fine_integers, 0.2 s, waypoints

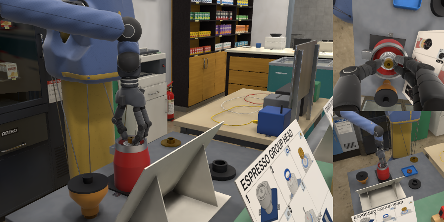R 726 -367 191, 0 0 -100, 97 25 0, 32, tips 0 -29 176, 15 25 178, -15 27 178. Base. Camera 1568 -1038 588, -68 68 -28, 71 71 0
72594,-36723,19078,-19179,-24828,-15,3212,0,-2862,17611,1517,2527,17775,-1517,2671,17798,0,0,0

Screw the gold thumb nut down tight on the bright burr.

72452,-36864,19078,-13592,-28261,-10,3449,0,-2846,17607,1517,2694,17812,-1517,2816,17801,-30,58,-4
